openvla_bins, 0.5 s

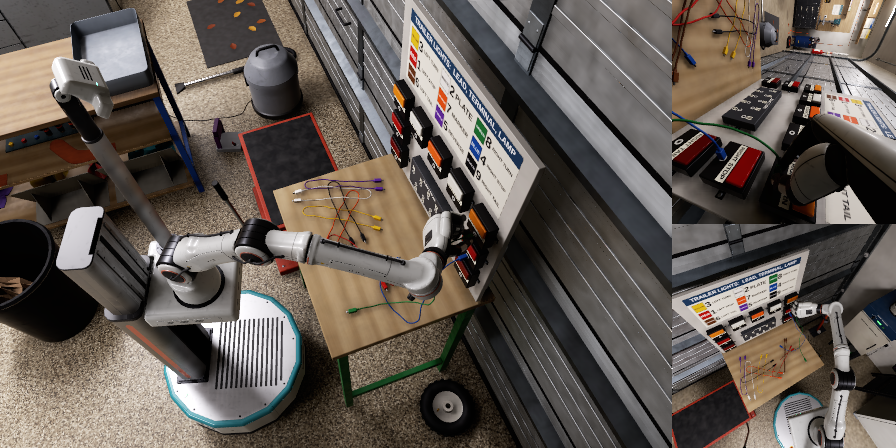R 369 35 1382, 85 -1 53, -33 -79 52, 0, tips 24 53 176, 23 81 178, 10 64 89, -14 61 79, -31 60 73. Base. Camera 1564, -5 -53 -85

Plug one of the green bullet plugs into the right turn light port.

131 129 130 128 128 128 0 128 128 128 128 128 128 128 128 128 128 128 128 128 128 128 128 128 128
